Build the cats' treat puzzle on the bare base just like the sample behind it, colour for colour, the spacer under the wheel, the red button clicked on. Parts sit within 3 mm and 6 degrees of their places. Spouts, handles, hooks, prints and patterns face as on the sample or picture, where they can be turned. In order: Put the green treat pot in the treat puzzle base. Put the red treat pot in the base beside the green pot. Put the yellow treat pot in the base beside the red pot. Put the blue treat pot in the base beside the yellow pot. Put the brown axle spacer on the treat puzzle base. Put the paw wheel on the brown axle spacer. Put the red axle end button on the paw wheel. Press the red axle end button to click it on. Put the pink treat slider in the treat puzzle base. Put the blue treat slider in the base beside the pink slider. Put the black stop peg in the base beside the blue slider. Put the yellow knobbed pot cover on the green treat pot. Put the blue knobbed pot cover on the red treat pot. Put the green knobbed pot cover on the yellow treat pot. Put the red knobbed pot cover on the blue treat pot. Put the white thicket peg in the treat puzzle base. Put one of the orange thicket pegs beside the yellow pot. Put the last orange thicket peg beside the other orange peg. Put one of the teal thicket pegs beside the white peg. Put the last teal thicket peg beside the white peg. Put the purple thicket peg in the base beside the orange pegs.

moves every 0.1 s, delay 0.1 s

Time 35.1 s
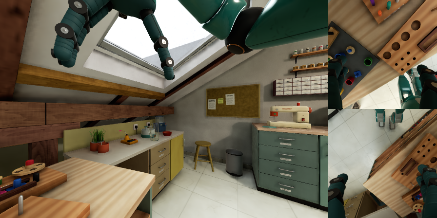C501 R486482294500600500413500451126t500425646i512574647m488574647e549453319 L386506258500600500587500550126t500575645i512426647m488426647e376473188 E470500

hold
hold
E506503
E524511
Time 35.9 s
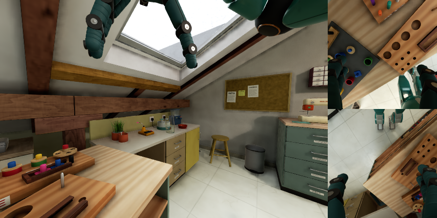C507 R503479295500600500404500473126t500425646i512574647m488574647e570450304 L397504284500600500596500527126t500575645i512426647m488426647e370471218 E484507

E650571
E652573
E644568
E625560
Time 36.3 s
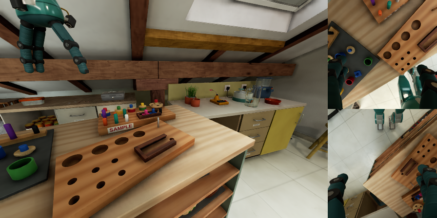C525 R542472279500600500407500536126t500425646i512574647m488574647e602443246 L451497334500600500593500464126t500575645i512426647m488426647e391464297 E521524

E598546
E564530
hold
hold
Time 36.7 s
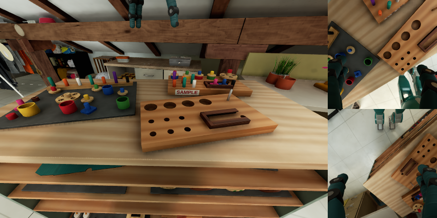C536 R560468259500600500429500570126t500425646i512574647m488574647e601439205 L498492346500600500571500430126t500575645i512426647m488426647e428459336 E544535

hold
hold
hold
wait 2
B503501500
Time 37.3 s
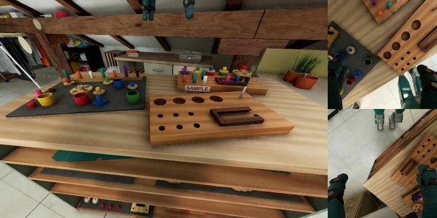C536 R561467257500600500431500572126t500425646i512574647m488574647e600438202 L501492346500600500569500428126t500575645i512426647m488426647e431459338 E546536

B508501500
B511501500
hold
hold
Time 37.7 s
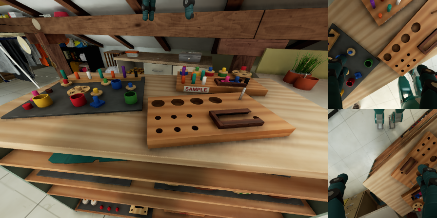C537 R561468257500600500431500572126t500425646i512574647m488574647e600438202 L501492346500600499569500428126t500575645i512426647m488426647e430459338 E546536

hold
hold
hold
hold
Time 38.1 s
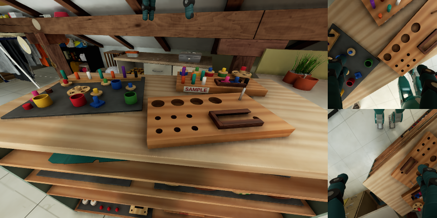C536 R560467257500600500431500572126t500425646i512574647m488574647e600438202 L501492346500600500569500428126t500575645i512426647m488426647e431459338 E546536

hold
hold
R502500497500497500500 L498501499500497500500t500496500i500504500m500504500
R506502494500494500500e503497489 L497504500500494500500t500488500i500512500m500512500e494495499
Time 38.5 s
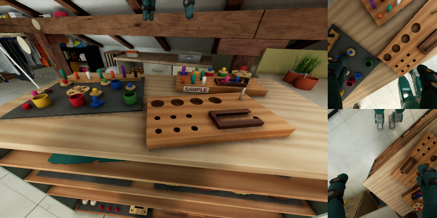C536 R561467257500600500430500571126t500425646i512574647m488574647e601439202 L501492346500600500571500429126t500574646i512427647m488427647e431459338 E546536

R511503489500489500500e505494480 L495508500500489500500t500488500i500512500m500512500e490491497
R515502484500484500500e506494474 L493509498500485500500t500490500i500511500m500511500e487489496
R517503482500482500500e505493470 L492510498500482500500t500493500i500511500m500511500e487489496
R517504482500481500500e504491469 L492511498500481500500t500494500i500511500m500511500
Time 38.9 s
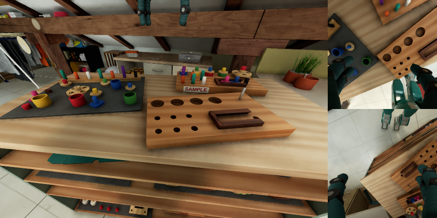C536 R567469251500600500416500555126t500425646i512574647m488574647e603436191 L498496346499600500584500446102t500561646i512442647m488442647e426455337 E546536

R517503482500481500500e502490468 L492511498500482499500t500494500i500511500m500511500
R517504482500482500500e502496471 L492512499500482500500t500494500i500511500m500511500
R517503482500482500500e503503475 L492510499500482500500t500493500i500511500m500511500
R517504482500481500500e503506477 L492511499499482500500t500492500i500511500m500511500
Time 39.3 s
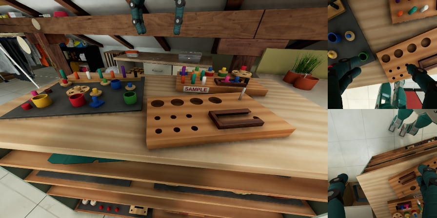C536 R574470243500600500404500529126t500425646i512574647m488574647e604434178 L495501345500600500596500471082t500553646i512455647m488455647e421454335 E546536

R517504482500481500500 L492511499500482500500t500491500i500512500m500512500
R517503482500481500500 L491511499500482500500t500491500i500505500m500505500
R517503482500482500500 L491511498500482500500t500491500i500505500m500505500
R517503482500482500500 L492511498500482500500t500492500
